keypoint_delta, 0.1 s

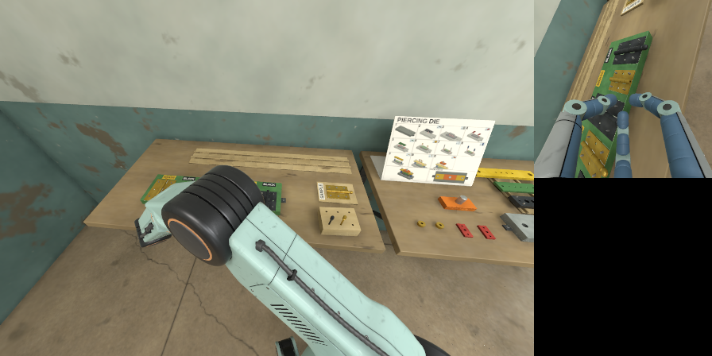R -157 588 412, 56 53 63, -19 83 -53, 22, tips 0 -19 147, 16 9 147, -16 9 146. Base. Head -12 46. Camera 1538, 0 72 70, 100 0 0

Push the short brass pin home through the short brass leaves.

R555476531527547429511529428t500501500i499500500m501500501 B500500500 E500500
